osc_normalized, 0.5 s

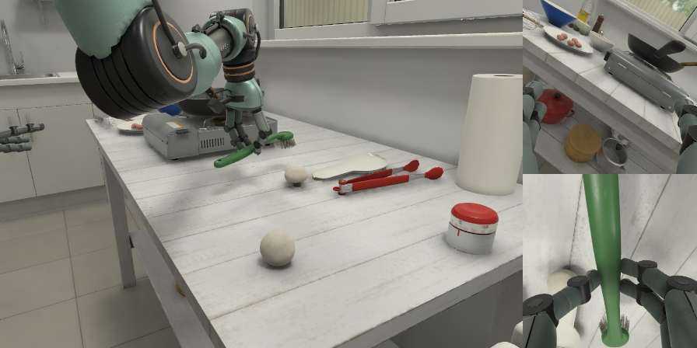R 495 -346 890, 23 -5 -97, 42 90 5, 16, tips 0 -17 145, 12 16 146, -12 16 146. L 510 256 876, 88 -47 -7, -39 -81 44, 126, tips 0 75 145, 12 -74 147, -12 -74 147. Camera -236 -578 1093, 91 26 -33, 27 -96 -1

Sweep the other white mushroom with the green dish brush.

[-0.187, -0.080, -0.226, -0.011, 0.001, -0.045, 0.99, 0.000, 0.000, 0.000, 0.000, 0.000, 0.000, 0.000, 0.000, 0.000, 0.000, 0.000, 0.000, 0.000, 0.000, 0.000, -1.00, 0.000, 0.000, 0.000, 0.000, 0.000, 0.000, 0.000, 0.000, 0.000]
